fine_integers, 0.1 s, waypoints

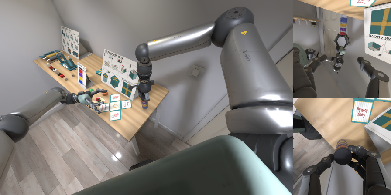R 526 -143 149, 1 1 -100, 100 4 1, 42, tips 0 -28 145, 23 23 146, 0 31 147, -23 20 144. L 598 114 167, -27 -96 3, 96 -27 -2, 80, tips 0 50 145, 23 -102 129, 0 -48 146, -23 -103 129. Base. Camera 129 -25 656, 60 -20 -78, -32 -95 0
52561,-14268,14919,21810,22594,183,4186,0,-2815,14474,2303,2319,14581,0,3141,14713,-2303,2027,14443,59830,11419,16659,13752,10636,-14326,7956,0,4964,14472,2303,-10170,12935,0,-4763,14647,-2303,-10291,12894,0,0,0

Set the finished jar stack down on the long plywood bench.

52275,-15200,12931,21842,22627,299,2754,0,-1615,14172,2303,1882,14482,0,1673,14410,-2303,1904,14410,59819,11456,16570,13779,10590,-14262,8102,0,5049,14459,2303,-10151,12993,0,-4747,14668,-2303,-10170,12945,-32,-54,-2
